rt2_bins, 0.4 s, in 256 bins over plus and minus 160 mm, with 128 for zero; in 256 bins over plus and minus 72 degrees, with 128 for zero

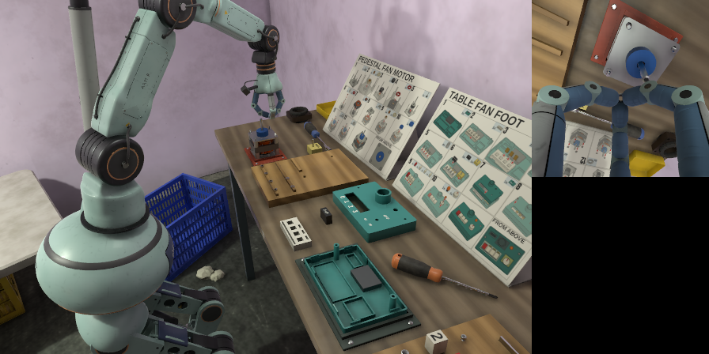R 435 261 141, 0 -1 -100, 10 99 -1, 6, tips 0 -11 132, 10 6 133, -9 5 133. Base. Camera 107 -934 633, 20 84 -50, 95 -29 -9

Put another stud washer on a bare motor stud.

0 133 163 112 128 128 141 254 128 128 128 128 128 128 128 128 128 128 128 128
